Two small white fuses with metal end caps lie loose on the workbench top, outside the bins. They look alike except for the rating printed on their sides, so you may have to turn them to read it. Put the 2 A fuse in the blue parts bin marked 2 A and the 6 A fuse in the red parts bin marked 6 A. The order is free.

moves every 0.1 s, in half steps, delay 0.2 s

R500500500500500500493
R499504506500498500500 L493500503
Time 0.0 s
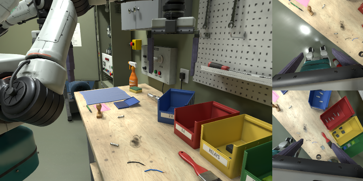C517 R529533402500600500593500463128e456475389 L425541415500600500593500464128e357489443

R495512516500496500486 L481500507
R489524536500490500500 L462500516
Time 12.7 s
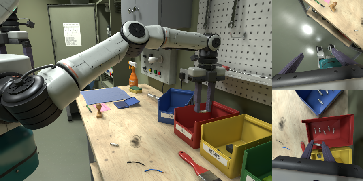C517 R567575419500600500599500514037e497504390 L379541434500600500593500464128e308497447

hold
R500510500
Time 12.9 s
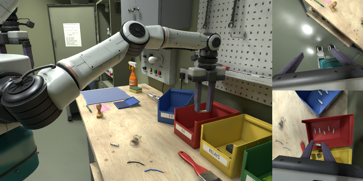C517 R567575419500600500599500514037e497504390 L379541434500600500593500464128e308497447

R500526500
R500554500e494524520
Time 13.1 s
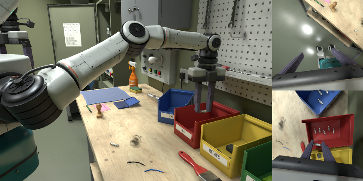C517 R567576419500600500599500514037e497504390 L379541434500600500593500464128e308497447

R499574502
R501584503
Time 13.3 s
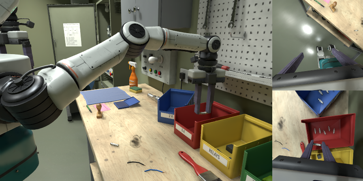C517 R567580419500600500599500514037e497507392 L378541434500600500593500464128e308497447

R500584500
R500572500
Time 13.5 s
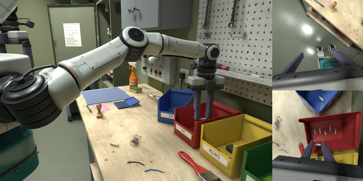C517 R567589419500600500599500514037e497511394 L379541434500600500593500464128e308497447

R500558500e500536512
R500542500
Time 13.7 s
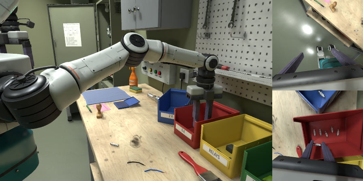C517 R567598419500600500599500514037e497515395 L379541434500600500593500464128e308497447

R500528500500500500510
R500516500
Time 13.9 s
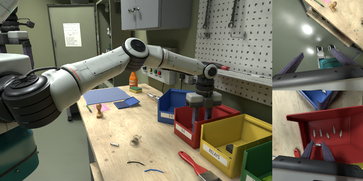C517 R566604419500600500599500514037e497519396 L379541434500600500593500464128e308497447

hold
hold
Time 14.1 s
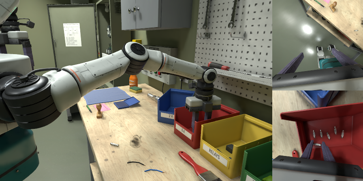C517 R566606419500600500599500514037e498520396 L379541434500600500593500464128e308497447

hold
R500500500
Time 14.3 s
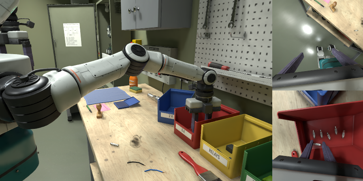C517 R567607419500600500599500514047e498520396 L379541434500600500593500464128e308497447

hold
hold
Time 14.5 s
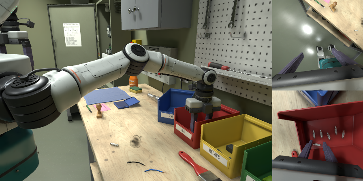C517 R567607419500600500599500514047e498520396 L379541434500600500593500464128e308497447

hold
R497488501502498501500
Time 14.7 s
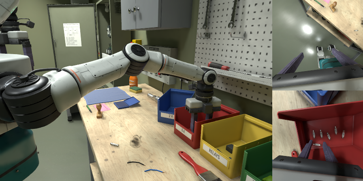C517 R567607419500600500599500514047e498520396 L379541434500600500593500464128e308497447

R496472500502494501500
R493448500502488504500
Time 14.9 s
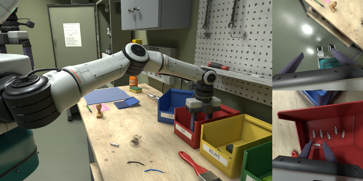C517 R567607419500600500599500514047e498520396 L379541434500600500593500464128e308497447

R486432500503484507500
R472426499504480509500
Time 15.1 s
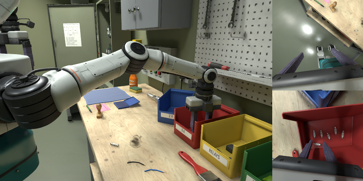C517 R566602419499600501598501517047e497516396 L379541434500600500593500464128e308497447

R456432498505474510500
R438446497508470510500
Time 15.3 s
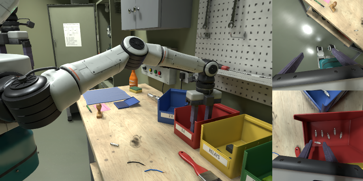C517 R564594419496600502597503524047e496511395 L379541434500600500593500464128e308497447

R421462495509470513497
R406478495509470513500e446436499
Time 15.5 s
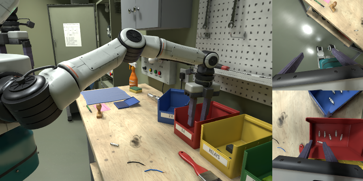C517 R558587419492600504594506535047e491503395 L379541434500600500593500464128e308497447

R397492495510468511500e443438497
R394506492510468511497e436456507
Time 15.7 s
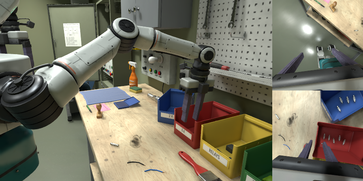C517 R549583419487599507589508546047e485496395 L378541434500600500593500464128e308497447

R394516492510472511494e437472515
R395522494510474511500e437484517
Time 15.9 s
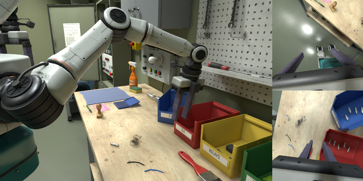C517 R537583418483598509582509557041e478491396 L379541434500600500593500464128e308497447

R397526495511474509497e440490517
R400530494509476508500
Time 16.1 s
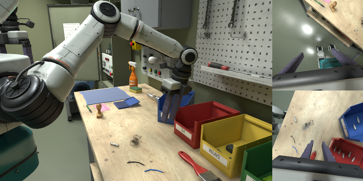C517 R528585417480597511577509563038e474489396 L378541434500600500593500464128e308497447

R400532494509476508497
R400536494512476507500
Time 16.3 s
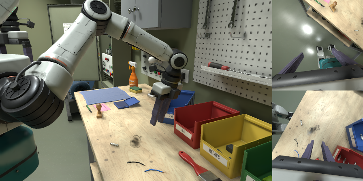C517 R514588416475596513568508573035e464487399 L378541434500600500593500464128e308497447

R403538493512478507500
R405538493510480506500
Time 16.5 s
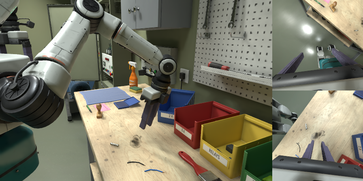C517 R503592416471595514561507579032e460485398 L379541434500600500593500464128e308497447

R410536493510480506500e480490494
R423530494508484505500e487492494
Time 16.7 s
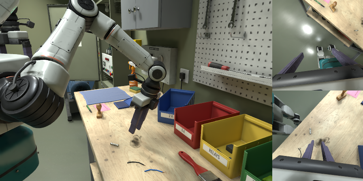C517 R492597415468593516554504584032e456484398 L378541434500600500593500464128e308497447

R441524496507488504500e483500504
R462516497505492503500e482508510
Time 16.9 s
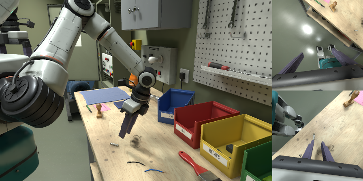C517 R482600414465592517548502588032e455483398 L378541434500600500593500464128e308497447

R479508499503496502500e485508509
R493502500502498501500
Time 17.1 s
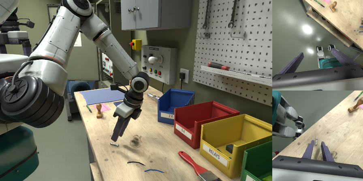C517 R476603414463591518544500590032e453484399 L379541434500600500593500464128e308497447

hold
R500502500
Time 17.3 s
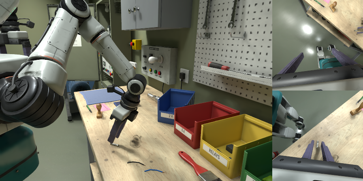C517 R475603414462591519543499590032e452485399 L379541434500600500593500464128e308497447

hold
hold
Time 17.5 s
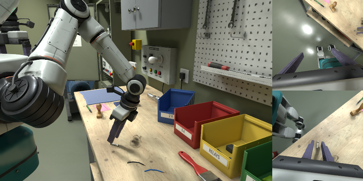C517 R475604414462591519543500590032e452485399 L379541434500600500593500464128e308497447

hold
R502510501
R503522502498500499500
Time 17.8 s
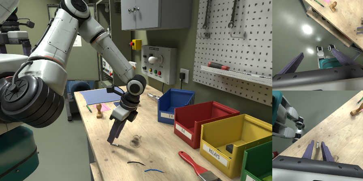C517 R475604414462591519543500590032e452485399 L379541434500600500593500464128e308497447

R503526502e505522518
R502524501500500500475e504522517
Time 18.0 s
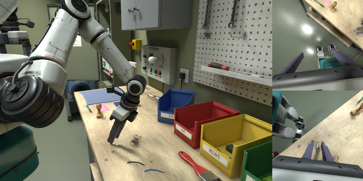C517 R475605414462591518543500590032e453487401 L378541434500600500593500464128e308497447

R500516500
R500508500
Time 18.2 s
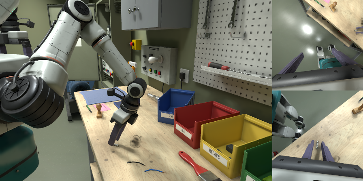C517 R475608414462591518543500590032e453489402 L379541434500600500593500464128e308497447

hold
hold
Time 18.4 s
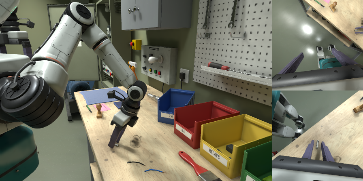C517 R475610414462591518543500590032e454490403 L379541434500600500593500464128e308497447

hold
hold
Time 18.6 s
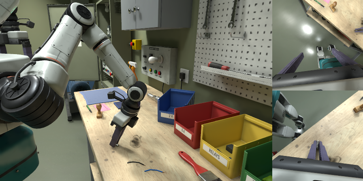C517 R475610414462591518543500590009e454490403 L378541434500600500593500464128e308497447

hold
R506488499498504499500
R513474501497510498500
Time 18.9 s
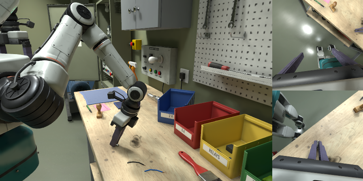C517 R475610414462591518543500590009e454490403 L379541434500600500593500464128e308497447

R527460510494516494500e489470479
R543448518491522492500e492464471
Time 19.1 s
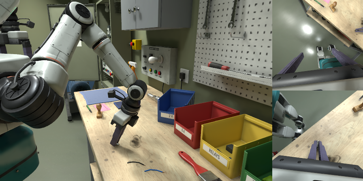C517 R477607414464591518546501589009e452488402 L379541434500600500593500464128e308497447

R560446528491528492500e492474479
R573450541492532490500e497488489
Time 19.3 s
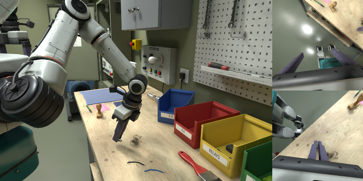C517 R481601416468593518554502584009e451484399 L379541434500600500593500464128e308497447

R582454549490534489500e504500500
R585458553493536489500
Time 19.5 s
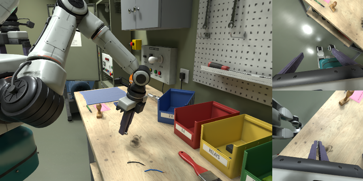C517 R489596421474595519563502577009e451483397 L378541434500600500593500464128e308497447

R585464556495536490500
R586466559495536490500e510534525
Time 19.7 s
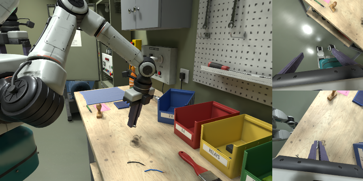C517 R499591426480596518573502568009e452484398 L379541434500600500593500464128e308497447

R588468560496534488500
R588470560497534489500
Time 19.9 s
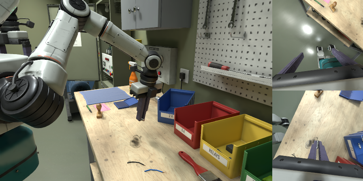C517 R508587433486597518582501557009e453488401 L379541434500600500593500464128e308497447

R588472560500536488500
R589474561500536488500
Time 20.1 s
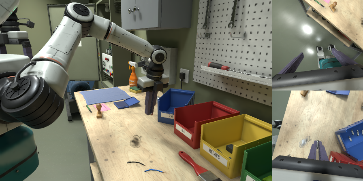C517 R518583439493598518589498546009e456492404 L378541434500600500593500464128e308497447

R588474562502534489500
R588474562505532489500
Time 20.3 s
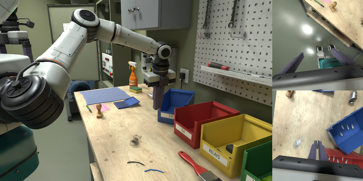C517 R528580446499598518594495534009e461496406 L378541434500600500593500464128e308497447

R580476560505530489500
R573480553504528490500
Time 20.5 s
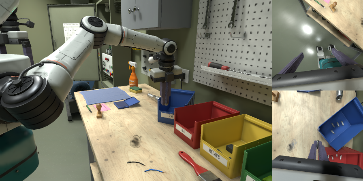C517 R538577453505598518597491522009e468501407 L379541434500600500593500464128e308497447

R556484542504522493500
R540488530506516494500
